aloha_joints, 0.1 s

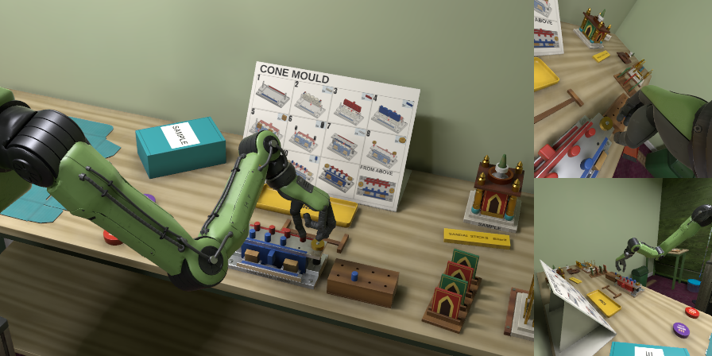R joints 16 40 100 -106 62, 463 -488 120, -11 -8 -99, 31 -95 5, 20, tips 15 29 125, 24 64 126, 6 64 125, -10 40 66. Torso joints 719. Base. Camera -752 -995 1180, 73 37 -57, 45 -89 1
[0.274, 0.699, 1.739, -1.854, 1.075, 0.21, 0.015, 0.029, 0.125, 0.024, 0.064, 0.126, 0.006, 0.064, 0.125, -0.010, 0.040, 0.066, 0.719, 0.000, 0.000, 0.000]

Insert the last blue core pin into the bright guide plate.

[0.322, 0.736, 1.572, -1.799, 1.036, 0.21, 0.015, 0.029, 0.125, 0.024, 0.064, 0.126, 0.006, 0.064, 0.125, -0.010, 0.040, 0.066, 0.719, 0.000, 0.000, 0.000]
